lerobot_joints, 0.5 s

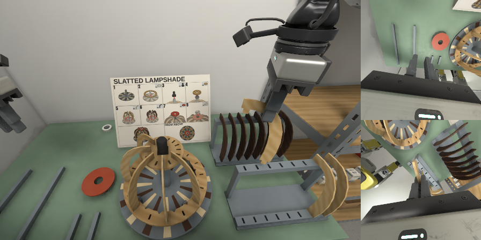R joints 118 44 -91 110 -65 100 -4, 376 -164 330, 0 0 -100, 95 -32 0, 4. L joints 133 78 -119 102 -79 101 22, 379 420 271, 0 0 -100, -2 -100 0, 18. Torso joints 421. Base. Head 2 38. Camera 126 4 506, 78 3 -62, 4 -100 0
{"right_j1.pos": 117.8, "right_j2.pos": 44.4, "right_j3.pos": -91.5, "right_j4.pos": 109.6, "right_j5.pos": -65.0, "right_j6.pos": 100.3, "right_j7.pos": -4.4, "right_grip.pos": 3, "left_j1.pos": 133.2, "left_j2.pos": 78.5, "left_j3.pos": -119.1, "left_j4.pos": 102.2, "left_j5.pos": -79.3, "left_j6.pos": 101.5, "left_j7.pos": 21.6, "left_grip.pos": 17, "t1.pos": 421.2, "forward.pos": 0.0, "left.pos": 0.0, "turn_left.pos": 0.0, "pan.pos": 2.4, "tilt.pos": 38.3}

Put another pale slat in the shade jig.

{"right_j1.pos": 109.7, "right_j2.pos": 21.5, "right_j3.pos": -92.3, "right_j4.pos": 98.4, "right_j5.pos": -71.6, "right_j6.pos": 92.0, "right_j7.pos": -18.8, "right_grip.pos": 0, "left_j1.pos": 133.2, "left_j2.pos": 78.5, "left_j3.pos": -119.2, "left_j4.pos": 102.3, "left_j5.pos": -79.3, "left_j6.pos": 101.5, "left_j7.pos": 21.6, "left_grip.pos": 17, "t1.pos": 421.6, "forward.pos": 0.0, "left.pos": 0.0, "turn_left.pos": 0.0, "pan.pos": 2.4, "tilt.pos": 38.3}
